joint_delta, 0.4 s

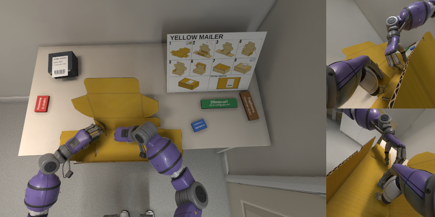R joints 72 24 -43 90 68 -76 -43, 523 -27 817, 7 0 -100, 12 99 1, 16, tips 16 32 123, 21 62 124, 4 65 125, -12 66 122. L joints 35 21 -7 106 71 -46 -46, 538 95 843, 44 -45 -78, -54 56 -63, 22, tips 15 -28 125, 21 -66 125, 4 -65 125, -13 -66 122. Torso joints 390. Base. Camera 369 -188 1721, 32 -1 -95, 0 -100 1

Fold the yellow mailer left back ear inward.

R489499497486498512484504t500498501i500502501m500500500r500501500 L487532528490585489441501t500500500i500499500m499499500r500500500 B500500500
